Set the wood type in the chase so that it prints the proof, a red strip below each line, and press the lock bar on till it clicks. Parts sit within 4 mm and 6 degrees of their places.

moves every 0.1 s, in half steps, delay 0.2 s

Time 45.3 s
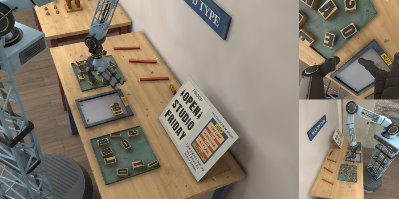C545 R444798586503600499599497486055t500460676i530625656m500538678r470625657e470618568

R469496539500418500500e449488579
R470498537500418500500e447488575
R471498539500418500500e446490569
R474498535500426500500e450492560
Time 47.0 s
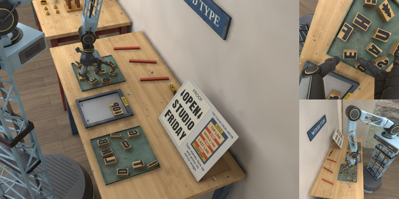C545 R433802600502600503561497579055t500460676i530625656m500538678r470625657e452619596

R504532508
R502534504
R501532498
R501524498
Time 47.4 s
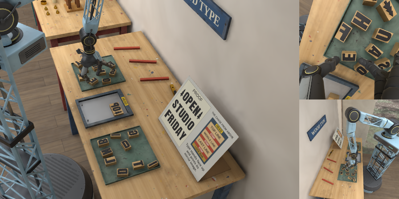C545 R434807601502600503561497579055t500460676i530625656m500538678r470625657e453625598

R500514500
hold
hold
hold
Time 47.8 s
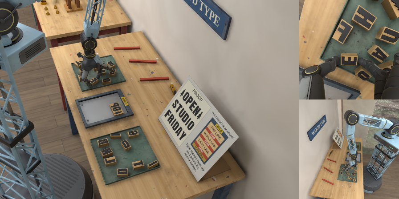C545 R434812601502600503561497579055t500460676i530625656m500538678r470625657e454629598

Rt500501500m500499500
Rt500505500m500495500
hold
Rt500505500m500495500
Rt500500501m500499500
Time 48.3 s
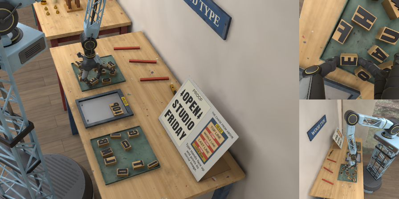C545 R434811601502600503561497579049t500463676i530625656m500535678r470625657e454629598

Rt500501500i500497503m500497500r500497502
Ri500494505m500497499r500496504
Rt500503499i500494505m500496499r500494505
Rr500495504
Ri500496503
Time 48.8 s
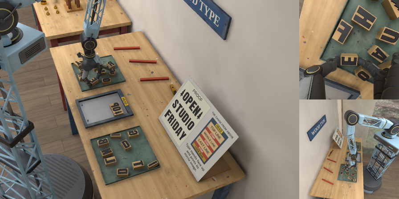C545 R434811601502600503561497579048t500463676i530620661m500534678r470621660e454629598

Rr500497502
R498496499
R500482500
R501466498
R506448492500502500500e493446482
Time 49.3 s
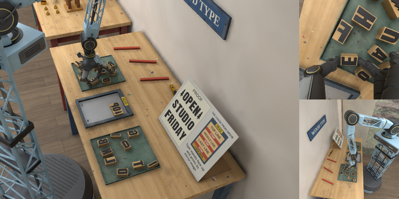C545 R434811601502600503561497579048t500463676i530617663m500534678r470616664e454627598

R514440481500506500500e501440468
R531458458500514500500e521458451
R549482437500522500500e546484432
R559496424500526500500e559498417
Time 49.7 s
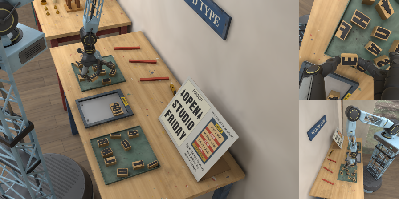C545 R436800598502600503564496577048t500463676i530616664m500534678r470616664e455616591

R562496419500526500500e558498408
R561498418500526500500e552498409
R560498420500528500500e546496407
R561496421498528499500e541496408
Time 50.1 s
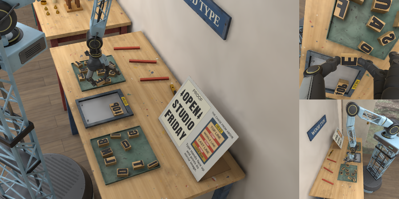C545 R449799582503600503577496563048t500463676i530616664m500534678r470616664e467616573

R558498421498526499500e534496413
R551498431501522498500e526496425
R541502445501518498500e520500440
R525510466500512500500e515510464
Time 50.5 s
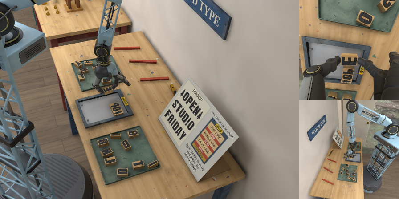C545 R463798563504600502589496545048t500463676i530616664m500534678r470616664e474615554

R511518486e511518486
R502518497498502499500e507518500
R502512501
R500510500
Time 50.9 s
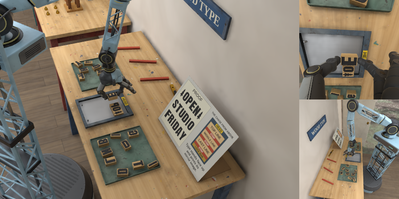C545 R466801559504600502591496540048t500463676i530616664m500534678r470616664e477618549

R498508499
hold
hold
R500500500
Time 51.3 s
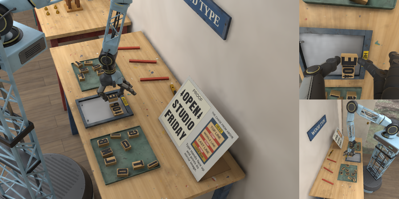C545 R466803559505600501592495540048t500463676i530616664m500534678r470616664e478619549

hold
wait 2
R499510502503498502500
R498520503505498504500
R500530500
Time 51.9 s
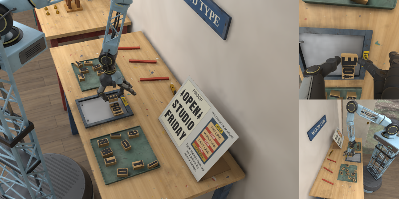C545 R466803559504600501592495540048t500463676i530616664m500534678r470616664e478620548

R500532500
R500524500
R500512497
R504504495
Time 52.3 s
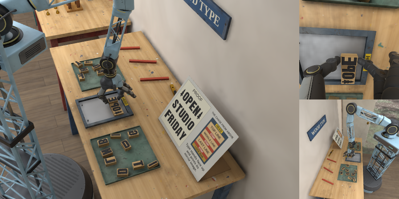C545 R466809559503600503591496541048t500463676i530616664m500534678r470616664e481627546

hold
R501500498
hold
hold
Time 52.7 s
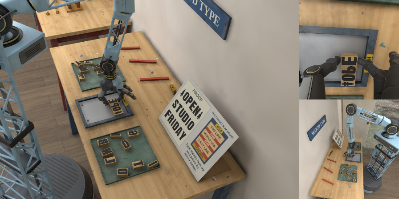C545 R467810559503600503591496541048t500463676i530616664m500534678r470616664e481627545

R500500500t500502500m500498500
R500502500t500501500m500499500
Rt500499500m500501500
R500496500
R500480500t500499500m500501500
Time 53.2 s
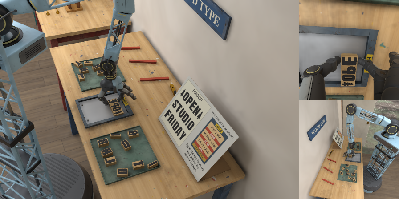C545 R467811558503600503591496541048t500463676i530616664m500535678r470616664e481628545

R500462497t500498500m500501500
R498452479t500497500m500503500
R498454456499498502500i500504497r500504497
R499470427i500506495r500506495
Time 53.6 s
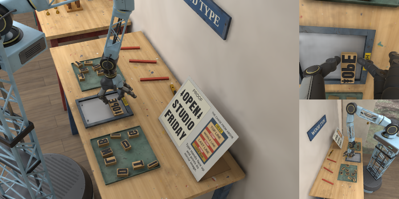C545 R467805558503600503591496541051t500462676i530616664m500536678r470616664e479621544

R502486407500498500500i500507495r500507495
R501496394500498500500i500505496r500505496
R501496391500496500500
R497496393i500501499r500501499
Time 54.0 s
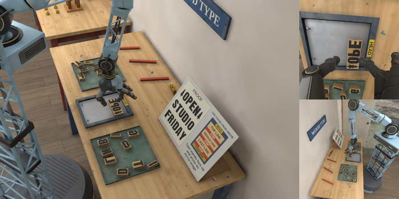C545 R467800538503600503590496542055t500460676i530624658m500538678r470623658e480616527

R499496394500498500500r500501499e496496395
R501496391497498500500e491496398
R501496391497498500500e486494402
R500496393500498500500e480494403
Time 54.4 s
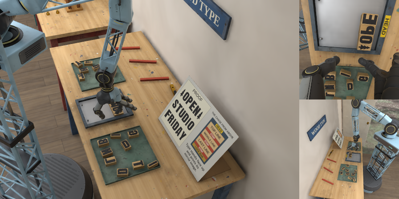C545 R467799518503600503590496544055t500460676i530624657m500538678r470624657e480615504

R499496394500496500500e476494405
R500496393e472494407
R500498396498498499500e472494414
R501498408498498499500
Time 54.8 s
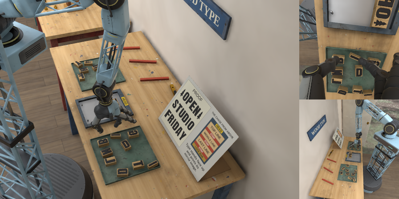C545 R467798494503600502588497547055t500460676i530624657m500538678r470624657e475614483

R500500426
R500508453
R499518477500500500500
R499518494
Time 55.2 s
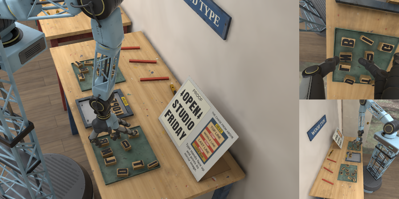C545 R467798475503600502588496548055t500460676i530624657m500538678r470624657e470614470

R500512500
R500504500
R500502500
hold
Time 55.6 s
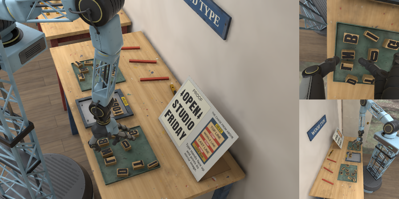C545 R467801474503600502588497548055t500460676i530624657m500538678r470624657e470617468

hold
hold
R498512499
R497526498
R497534498
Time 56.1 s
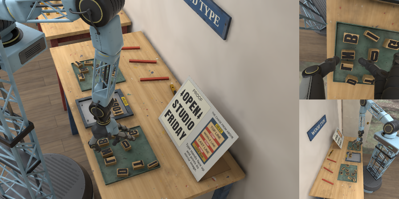C545 R467802474503600502588496548055t500460676i530624657m500538678r470624657e471618468

R498534499
R499530502
R499524502
hold
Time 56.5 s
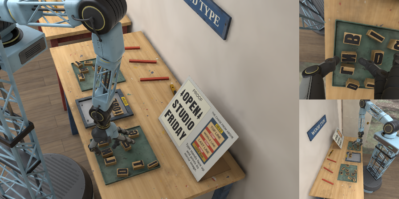C545 R467809474503600502588497548055t500460676i530624657m500538678r470624657e473625467

hold
hold
R500500500
Rt500502500m500498500
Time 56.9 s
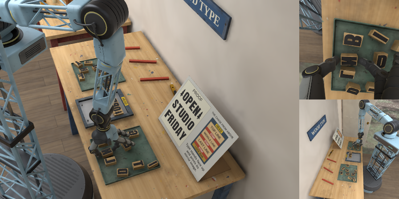C545 R467811474503600502588497548055t500460676i530624657m500538678r470624657e473627467

Rt500505500m500495500
hold
Rt500505500m500495500
Rt500501500m500499500
Rt500501499i500497502m500497499r500497502
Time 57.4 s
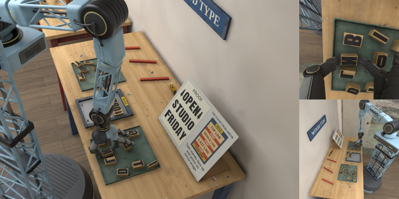C545 R467811474503600502588496548048t500463676i530624658m500535678r470624658e473627467

Ri500495505r500495504
Rt500503499i500494505m500496499r500494505
Rt500503500i500495504
Ri500496503r500496503
hold
R500496500
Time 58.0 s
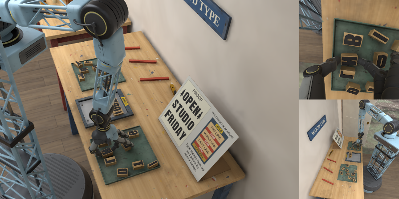C545 R467811474503600502588497548048t500463676i530618663m500534678r470618662e473627467

R500480500
R500462503
R499448514
R499442532i500499501r500499501
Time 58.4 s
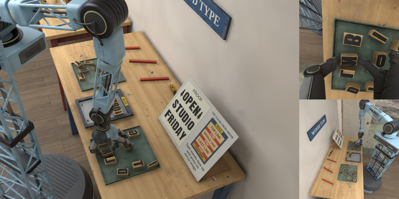C545 R467808474503600502588496548048t500464676i530617664m500534678r470616664e472623468

R496460562500502500500
R496484586
R497498602499502502500
R496500606499502502500
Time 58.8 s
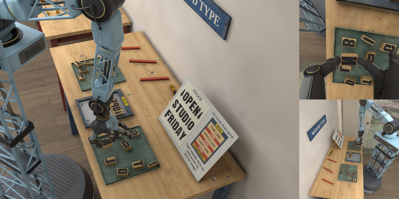C545 R466799484504600502588496547048t500464676i530616664m500534678r470615664e473615479

R495500608
R495498608500502500500e518502593
R496498606e514502592
R496498606500502500500
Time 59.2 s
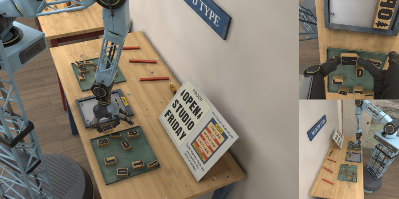C545 R465799506503600501589497546048t500464676i530616664m500534678r470615665e479615500

R495498608500502500500
R495498608500502500500
R496496606500502500500
R496496606
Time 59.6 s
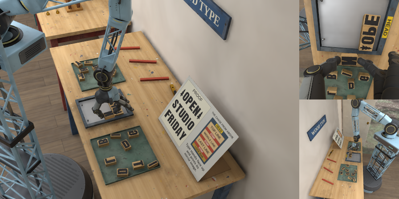C545 R464798530503600501590497544048t500464676i530616664m500534678r470615665e480615523

R496498606500502500500
R497500605
R498500593503502500500
R497500575
